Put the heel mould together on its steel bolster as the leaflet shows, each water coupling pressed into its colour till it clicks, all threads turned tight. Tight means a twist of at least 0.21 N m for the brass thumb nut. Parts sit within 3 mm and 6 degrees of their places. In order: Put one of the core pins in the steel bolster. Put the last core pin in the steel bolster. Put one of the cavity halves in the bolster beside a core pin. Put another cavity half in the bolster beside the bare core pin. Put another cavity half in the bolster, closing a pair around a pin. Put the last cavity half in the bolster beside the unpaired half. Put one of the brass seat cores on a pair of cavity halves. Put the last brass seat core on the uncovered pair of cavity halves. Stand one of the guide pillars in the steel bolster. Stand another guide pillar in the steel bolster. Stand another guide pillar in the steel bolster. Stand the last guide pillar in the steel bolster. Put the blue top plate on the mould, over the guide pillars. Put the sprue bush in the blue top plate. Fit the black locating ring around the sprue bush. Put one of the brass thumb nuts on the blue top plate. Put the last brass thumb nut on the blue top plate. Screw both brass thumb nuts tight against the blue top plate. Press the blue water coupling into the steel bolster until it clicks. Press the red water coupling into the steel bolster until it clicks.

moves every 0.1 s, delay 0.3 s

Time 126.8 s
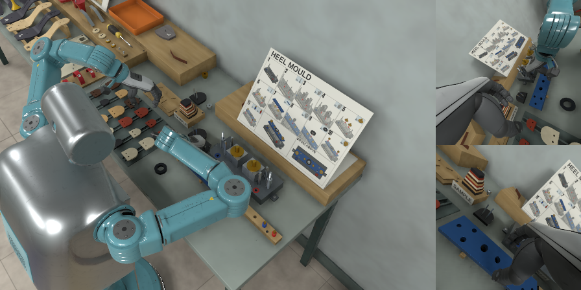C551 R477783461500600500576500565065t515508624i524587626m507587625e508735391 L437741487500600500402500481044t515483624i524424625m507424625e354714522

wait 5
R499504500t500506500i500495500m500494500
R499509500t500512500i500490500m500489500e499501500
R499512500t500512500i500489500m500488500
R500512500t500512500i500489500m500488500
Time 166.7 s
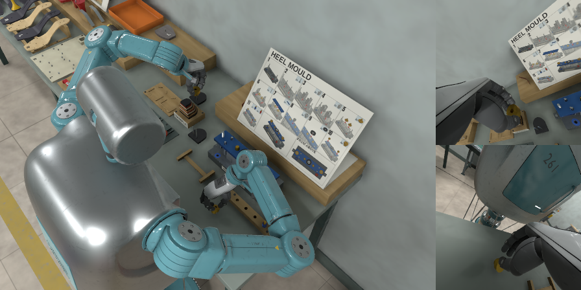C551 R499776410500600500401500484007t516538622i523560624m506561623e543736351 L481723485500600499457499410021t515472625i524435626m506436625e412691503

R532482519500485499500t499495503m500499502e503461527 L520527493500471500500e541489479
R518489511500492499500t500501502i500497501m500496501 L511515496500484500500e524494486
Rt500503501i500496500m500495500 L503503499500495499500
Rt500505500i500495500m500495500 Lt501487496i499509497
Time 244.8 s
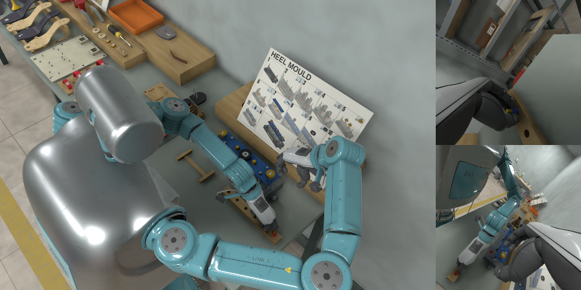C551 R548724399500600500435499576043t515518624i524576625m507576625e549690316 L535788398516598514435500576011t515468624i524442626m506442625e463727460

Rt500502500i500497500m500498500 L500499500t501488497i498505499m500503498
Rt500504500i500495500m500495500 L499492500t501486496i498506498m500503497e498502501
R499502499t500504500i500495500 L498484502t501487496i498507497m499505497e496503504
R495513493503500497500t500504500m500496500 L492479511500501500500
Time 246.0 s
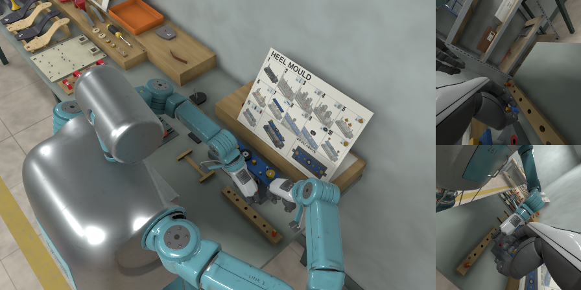C551 R543748391513598512435500576022t516530623i524566625m507567624e543698300 L521777418517598513441500580005t515464623i524442625m506446624e450724479

R499541499 L468497544500505501500
R500526499 L468496544500504501500
R500515499 L468497544500504501500
R500509500 L470498545500505501500
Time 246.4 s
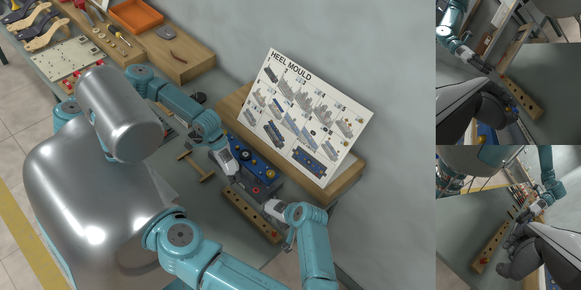C551 R542770389516598513435500576032t515524624i524570625m507570626e542703298 L508775436517598512446499584005t515464624i524442625m506446624e433721493

R500508500 L474501544500504501500
R500505500 L489507537500503501500
L503513528
L511513518
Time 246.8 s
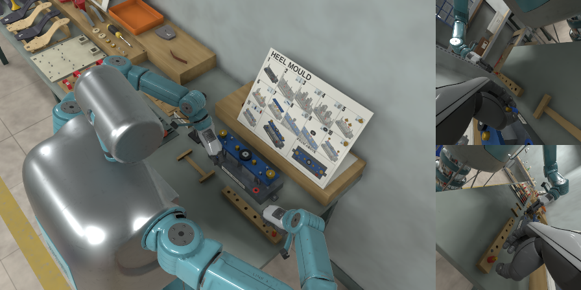C551 R542777389516598514435500576032t515524624i524570625m507570626e543705300 L495774455518598511452499588005t515464624i524442625m506446624e415718501

L511511512
L506506506
hold
Lt501484494i498512495m500505498
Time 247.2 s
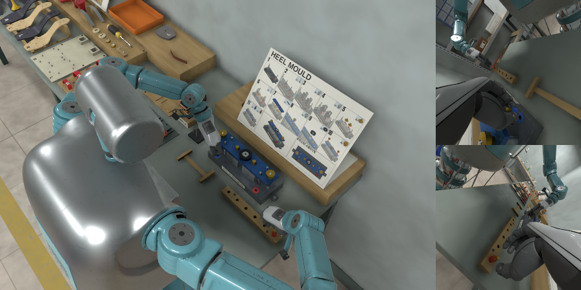C551 R542778389516598514435500576032t515524624i524570625m507570626e543706300 L496779466517598510454499589005t515464624i524442625m506446624e411719501

L500500500
hold
hold
hold
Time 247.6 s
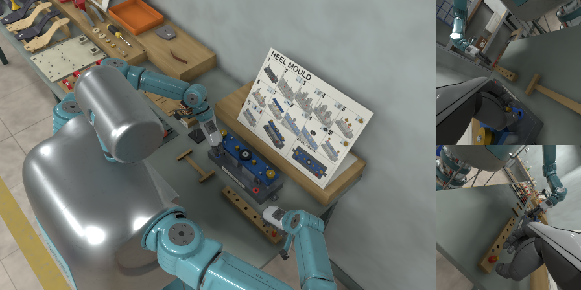C551 R542778389516598514435500576032t515524624i524570625m507570626e543706300 L497780467517598510454499589005t515464624i524442625m506446624e412720501

R500506500t500504500i500496500m500494499 L502500502496500502500
R500512501500499500500 L504501503493500504500e508500499
R500515501t500504500i500496500m500495500 L503503502495500503500
R500514500t500503500i500496500m500496500 L502504501
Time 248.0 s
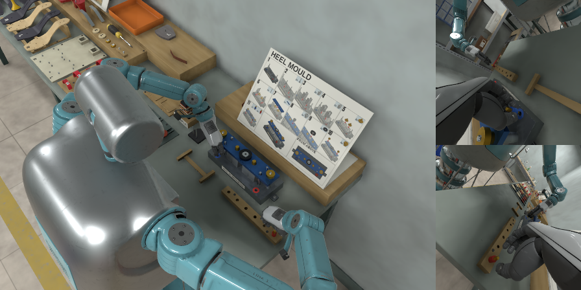C551 R542778389516598514435500576032t515524624i524570625m507570626e543706300 L497780467517598510453499589005t515464623i524443625m506445624e412720501

R499513499t500503500i500496500m500496500 L500504500
R500512500i500496500m500495500 L500505500
R500510500t500503500i500496500m500495500 L500505500
R500507500t500503500i500496500m500495500 L500505500
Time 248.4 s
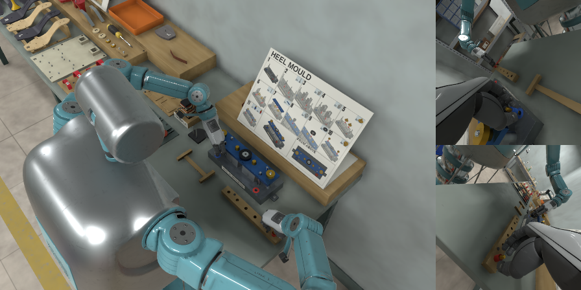C551 R542784389516598514435500576021t515528624i524565625m507563625e544707302 L498781467513599504453503588005t515464623i524443625m506445624e414720500

Rt500503500i500495500m500495500 L500506500500500501500
Rt500503500i500495500m500495500 L500508500
Rt500499500i500495500m499500500 L500509500
Ri500495500m500501499 L499510501
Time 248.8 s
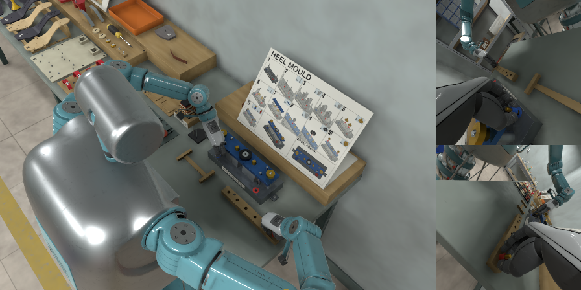C551 R542788389516598514435500576013t515531624i524560625m507558625e544709303 L498783467513599504453503588005t514464623i524443625m506445624e414721500

L499511501
Rt500508498i499497498m500495498 L499512501
Rt501515496i498494497m499491497
Rt502520494i498492496m499489496 Lt503483494i498508498m500506497
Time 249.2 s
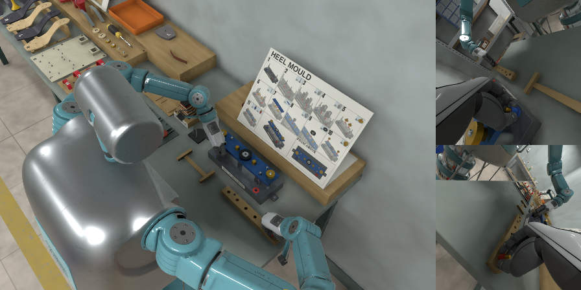C551 R542787389516598514435500576011t515531624i524555626m506557625e544709303 L498784467513599504453503588005t514464623i524443625m506446624e415722500

Rt501513496i499494498m499492497 L499506501
L499503501
L499501501
Rm500492496 L500499501
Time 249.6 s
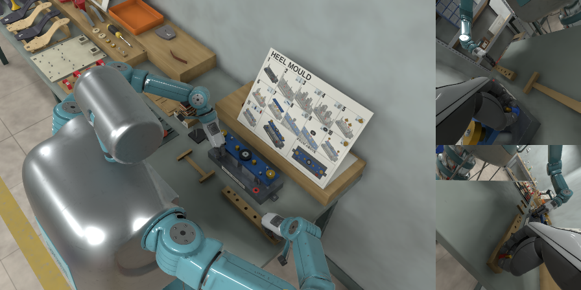C551 R542788389516598514435500576006t515534624i524554625m506556625e544709303 L498785467513599504453503588005t514464623i524443625m506446624e415723500

Rt501514495i498493497m500491495 L500499500i497510496
Rt500511497i498495498m500492496
hold
hold
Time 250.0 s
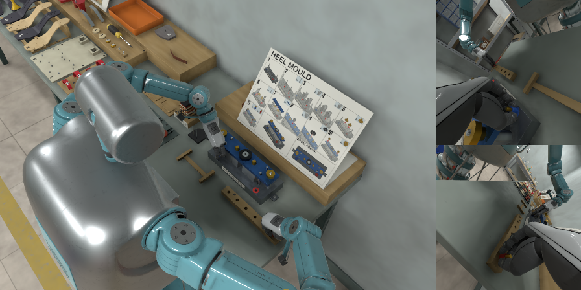C551 R542788389516598514435500576006t516534624i524554625m506556625e544709303 L498784468512599504453502588005t514464623i525442626m506445624e415722500

hold
R500493500 Lt501492497i499505498m500503498
R499485502 L499499500t500499500i500501500m500501500
R494478509500498500500 Lt500501500i500499500m500499500
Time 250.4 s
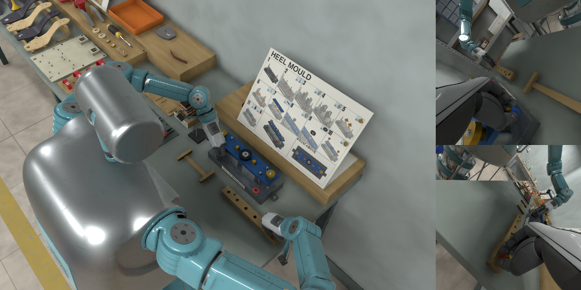C551 R542788389516598514435500576007t515534624i523554625m506556625e544709303 L498784467512599504453502588005t514464623i524442625m506445624e415722500

R489476519500496500500e507493513 Lt500502500i500498500m500498500
R482481531499494500500e513495527 L500499500t500502500i500498500m500498500
R477488539499493500500e516497540 L499498499t500502500i500498500m500497500
R474492543500492501500e515500546 L496494497t501508500i499492500m500489500
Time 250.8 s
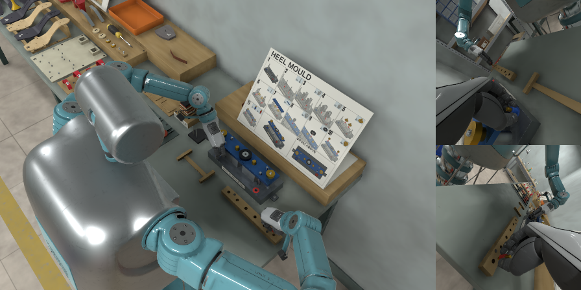C551 R541781392516598514433500575007t515533624i523554625m506556625e544708303 L498784467513599504453502588008t514466624i524440626m506444625e415722500

R475493544500491501500 L492488494i500493500m500487500
R477495545500491500500 L491485492
R482499543500493500500 L492484492500499500500t501503501m500497501
R494505535500495500500t500514495m500491496 L494481495499494501500
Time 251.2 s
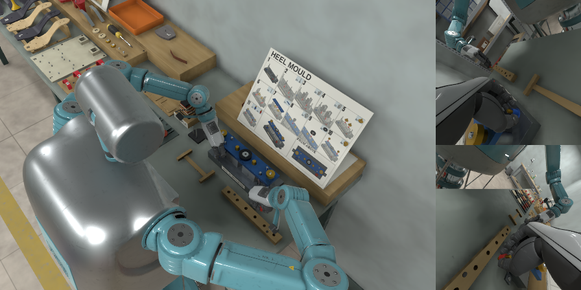C551 R531776408513598514426500567007t515533624i523554625m506556625e550706317 L497782467512599504453502588019t514470624i524435626m506437625e414722500

R506511524t500516494i499494497m500490495 L498477498498489502500m500502500
R512512515t500518494i499493497m499489495 L502476501498485503500
R511510510 L505477503498483504500e500483503
R506506506t500514495i498495498m499490495 L506478505498482504500
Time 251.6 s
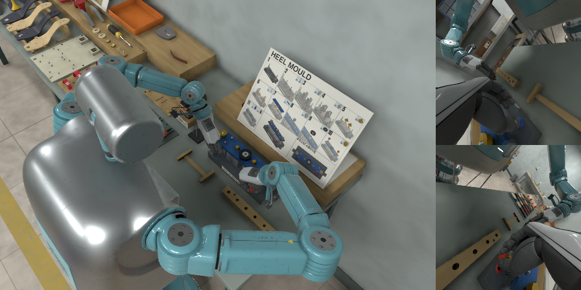C551 R526776425512598515420501559007t515534624i523554625m506556625e553708337 L493774464512599504448502585029t515475625i524432626m506431626e410718502

R502502502t500511497i499497499m500491496 L507479505498482504500
L507480506497482503500
L506482506497482503500
L505489505497485502500
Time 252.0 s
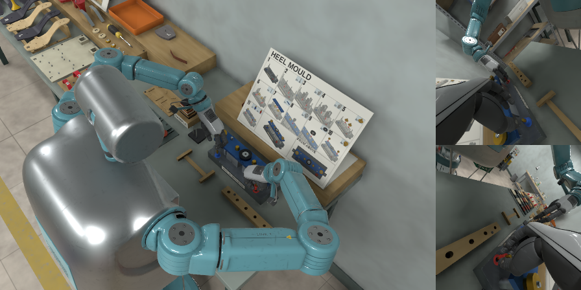C551 R530780429512598515420501559006t515534624i524554624m506556625e552711342 L495765465505600504428501570028t515475625i524432626m506432625e410712503

L504497503498490501500
L502500501499495501500
hold
L500500500
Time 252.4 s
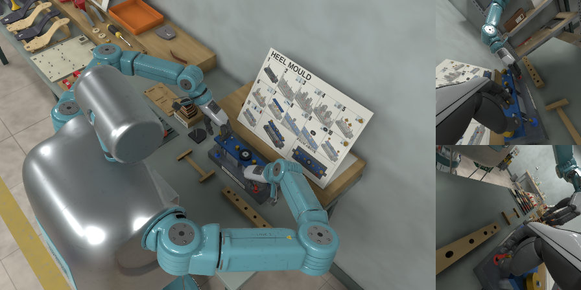C551 R530780429512598515420501560007t515534624i524554625m506556626e552711342 L498759467501600500414500551028t515475625i524432626m506432625e410708504

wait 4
R500501501499500499500
R500503503498500497500
R500504503498500498500
R500505501
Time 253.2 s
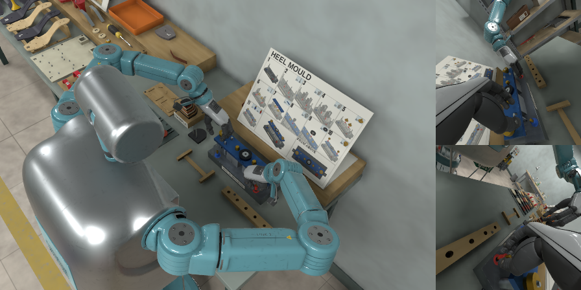C551 R530780429512598515420501560007t515534624i524554625m506556626e552711342 L498759468500600500413500549028t515475625i524432626m506432625e410708504

R499505500
R499505500t499512496i499498499m499490495
R500506500t499513495i499497499m499490494
R500508499t500515495m499489494
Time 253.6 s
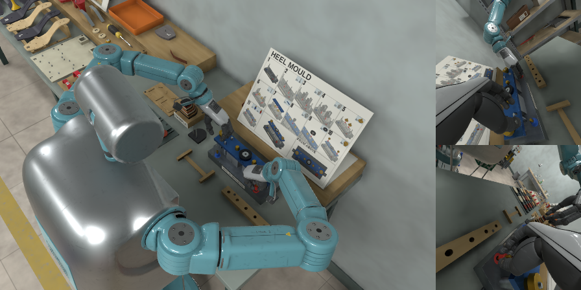C551 R530781429514598513420504560007t515534624i524554625m506556626e552711344 L498759468500600500413500549028t515475625i524432626m506432625e410708504

R500509499t500517494i499496499m500489494
R500509500t501518494m500489494
R500511500
R500512499
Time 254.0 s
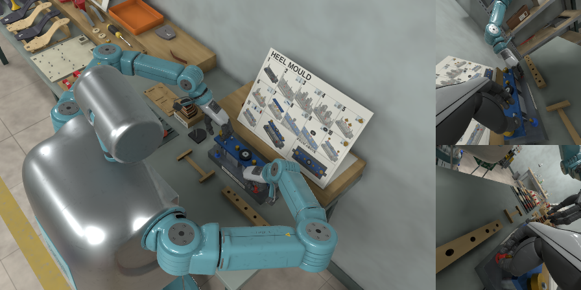C551 R530783429515598513420504560006t515534624i524554624m506555625e552712344 L498759467500600500413500549028t515475625i524432626m506432625e410708503

hold
Rt502519493i498494497m498491496
R501506499
R501503499
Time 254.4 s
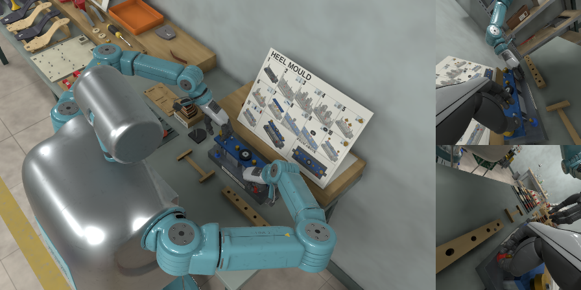C551 R530784430515598514420504560006t515533624i524553624m507555624e552713344 L498759467500600500413500549028t515475625i524432626m506432625e410708503

R501500499e501496501
R500499499
R500498500t502517494i498492497m500490495
Rt502511497i499495499m500492497
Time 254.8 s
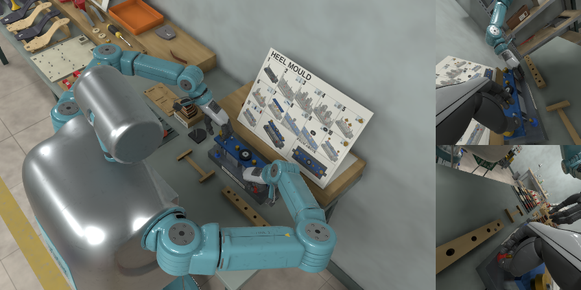C551 R530784429514598513420504559006t514534624i523554624m506555625e552713344 L498759467500600500413500549028t515475625i524432626m506432625e410708504

Rt502512496i499494498
Rt501514495m500491496
Rt501517495i498492497m500490495
Rt501517494
hold
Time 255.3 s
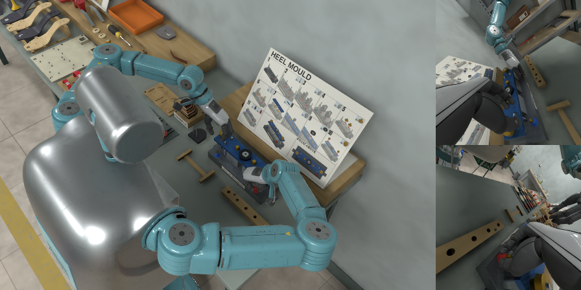C551 R530784429514598513420504559006t515534624i524554625m506556625e552712344 L498759468500600500413500549028t515475625i524432626m506432625e410708504

hold
Rt501509497i499496498m499495497 L496492500t500505500i500495500m500495500
R499499499t500499500i500499500m500499500 L491483499t500510500i500489500m500490500
Ri500501500m500501500 L479477497t500510500m500490500
Rt500499500i500502500m500502500 L467476495e469485503
Rt500499500i500502500m500502500 L459477495
R499498499t500498500i500503500m500503500 L456481495
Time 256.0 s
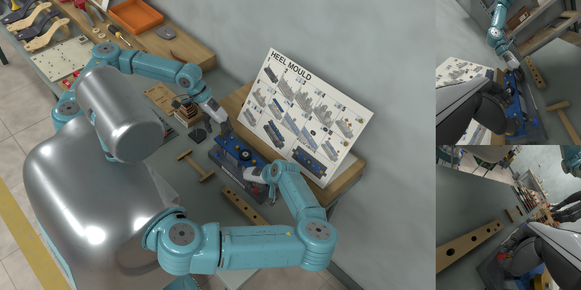C551 R530784429514598513420504560007t515533624i524554625m506556625e552712344 L496755468500600500413500549037t515479625i524427626m506427625e408706504

R496494497t500491500i500511500m500511499 L456486495
R493488494i500511500 L460492496
R492486492t500495500i500509500m500507500 L472501497
R492484491t501500500 L486509498
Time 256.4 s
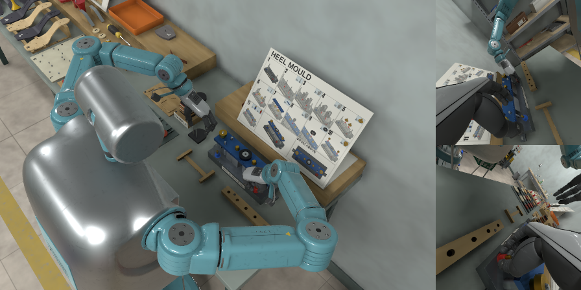C551 R530783429514598513420504560012t515531624i524557625m506559626e552712344 L480746466501600500413500549049t515485625i524421626m506421625e393701505

R490479488t500502500 L495508499
R488471484t500501500
R488464478e501479478
R491459474e499478473
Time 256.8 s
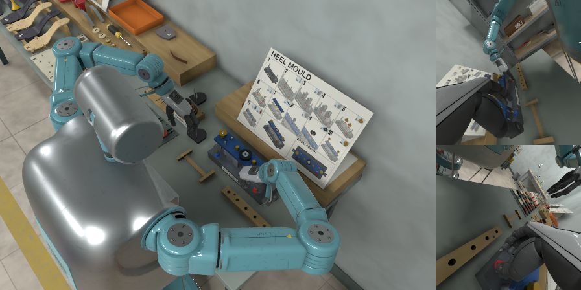C551 R526778426515598513420504559029t515524624i524568625m506568625e553708341 L468745465500600500413500549049t515485625i524421626m506421625e381701503

R497458470e497480467
R501458468
R504461468
R505466469
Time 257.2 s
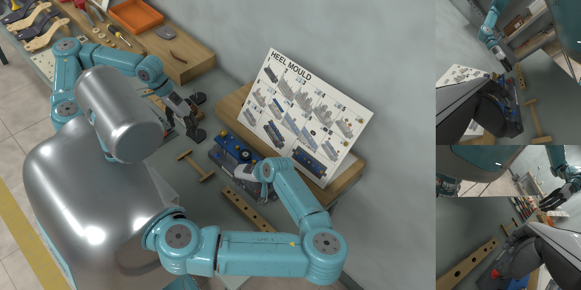C551 R521763417515598514420504560028t515525624i524568625m506568626e553700331 L468746465500600500413500549049t515485625i524421626m506421625e380701502

R504482476
R503498486
R502504495
hold
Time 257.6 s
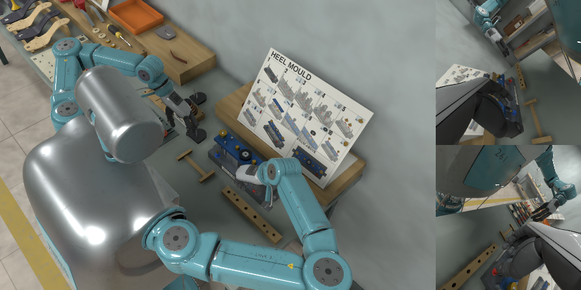C551 R522747404515598514420504560028t515525624i524568625m506568626e550695316 L468746464500600500413500549049t515485625i524421626m506421625e381701503

hold
R500500500
hold
hold
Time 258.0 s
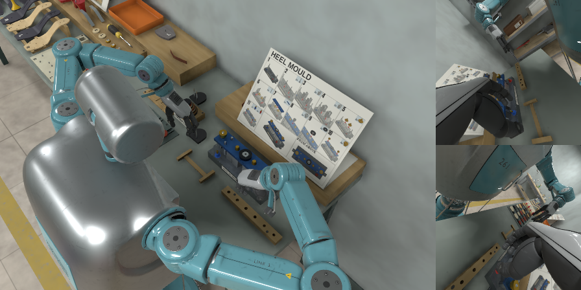C551 R523746400514598513420504559028t515525624i524568625m506568626e548696312 L468746465500600500413500549049t515485625i524421626m506421625e381701503

hold
hold
hold
hold
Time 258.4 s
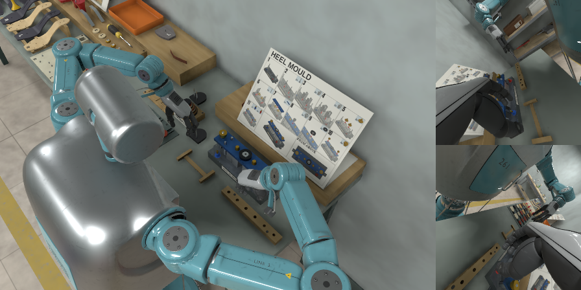C551 R523746400514598513420504559028t515525624i524568625m506568626e548695312 L468746465500600500413500549049t515485625i524421626m506421625e381701503

hold
hold
hold
hold
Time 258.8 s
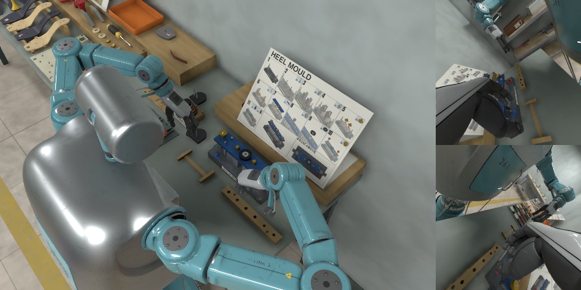C551 R523746400514598513420504559028t515525624i524568625m506568626e548695312 L468746464500600500413500549049t515485625i524421626m506421625e381701503

done
